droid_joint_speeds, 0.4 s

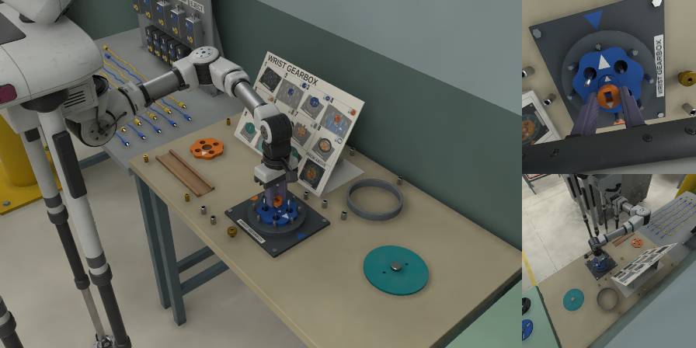R joints -1 99 92 104 81 86 -12, 556 -386 73, 0 0 -100, -100 0 0, 30. Torso joints 627. Base. Camera -139 -1209 998, 49 62 -62, 78 -63 -2

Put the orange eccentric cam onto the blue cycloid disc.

[0.01, -0.04, 0.06, 0.01, 0.06, -0.05, -0.03, 1.00, 0.000, 0.000, 0.000, 0.000]
